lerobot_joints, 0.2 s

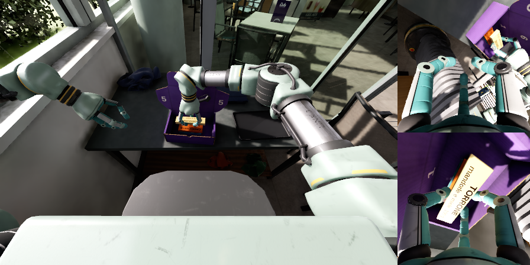R joints 88 3 -102 74 -116 93 47, 529 43 889, 0 0 -100, -100 8 0, 41, tips 0 -36 147, 19 14 145, -21 14 145. L joints 105 74 -110 107 -78 75 -18, 432 303 999, 4 -57 -82, 93 -27 24, 35, tips 0 25 147, 22 -13 146, -22 -13 147. Torso joints 377. Base. Camera 99 5 1401, 58 0 -82, 0 -100 0
{"right_j1.pos": 88.4, "right_j2.pos": 3.0, "right_j3.pos": -101.8, "right_j4.pos": 73.7, "right_j5.pos": -116.2, "right_j6.pos": 93.4, "right_j7.pos": 47.1, "right_grip.pos": 29, "right_thumb_x.pos": 0.0, "right_thumb_y.pos": -35.8, "right_thumb_z.pos": 146.7, "right_index_x.pos": 19.1, "right_index_y.pos": 14.3, "right_index_z.pos": 144.9, "right_middle_x.pos": -21.2, "right_middle_y.pos": 14.4, "right_middle_z.pos": 145.0, "left_j1.pos": 105.4, "left_j2.pos": 73.7, "left_j3.pos": -110.2, "left_j4.pos": 107.5, "left_j5.pos": -78.3, "left_j6.pos": 75.4, "left_j7.pos": -17.7, "left_grip.pos": 25, "left_thumb_x.pos": 0.0, "left_thumb_y.pos": 25.4, "left_thumb_z.pos": 146.8, "left_index_x.pos": 22.0, "left_index_y.pos": -13.3, "left_index_z.pos": 146.4, "left_middle_x.pos": -22.4, "left_middle_y.pos": -12.7, "left_middle_z.pos": 146.5, "t1.pos": 377.1, "forward.pos": 0.0, "left.pos": 0.0, "turn_left.pos": 0.0}

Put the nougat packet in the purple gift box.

{"right_j1.pos": 84.7, "right_j2.pos": 2.1, "right_j3.pos": -102.7, "right_j4.pos": 71.7, "right_j5.pos": -118.0, "right_j6.pos": 90.5, "right_j7.pos": 48.9, "right_grip.pos": 18, "right_thumb_x.pos": 0.0, "right_thumb_y.pos": -25.1, "right_thumb_z.pos": 143.6, "right_index_x.pos": 16.0, "right_index_y.pos": 7.5, "right_index_z.pos": 142.6, "right_middle_x.pos": -18.1, "right_middle_y.pos": 7.9, "right_middle_z.pos": 143.1, "left_j1.pos": 105.4, "left_j2.pos": 73.6, "left_j3.pos": -110.1, "left_j4.pos": 107.5, "left_j5.pos": -78.3, "left_j6.pos": 75.3, "left_j7.pos": -17.6, "left_grip.pos": 25, "left_thumb_x.pos": 0.0, "left_thumb_y.pos": 25.3, "left_thumb_z.pos": 146.9, "left_index_x.pos": 22.2, "left_index_y.pos": -13.3, "left_index_z.pos": 146.4, "left_middle_x.pos": -22.9, "left_middle_y.pos": -12.4, "left_middle_z.pos": 146.6, "t1.pos": 377.1, "forward.pos": 0.0, "left.pos": 0.0, "turn_left.pos": 0.0}
